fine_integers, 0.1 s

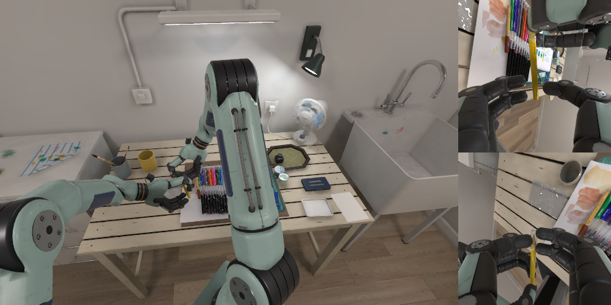R 551 -393 160, 26 51 -82, -35 -74 -57, 4, tips 0 -15 158, 15 11 160, -15 13 160. L 461 -360 159, -32 -75 -58, -23 -53 82, 27, tips 0 26 158, 15 -24 160, -15 -24 160. Camera 22 -65 838, 46 -58 -67, -78 -62 0
55075,-39252,16023,-24813,5564,-1971,430,0,-1502,15795,1517,1101,15995,-1517,1254,15957,46080,-35976,15855,21491,-4397,-2254,2738,0,2582,15808,1517,-2404,16039,-1517,-2408,15962

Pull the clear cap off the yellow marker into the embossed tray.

55072,-39258,16022,-24812,5564,-1969,0,0,-1026,15547,1517,599,15742,-1517,777,15725,46091,-35979,15851,21494,-4383,-2240,2693,0,2478,15858,1517,-2299,16043,-1517,-2445,15946
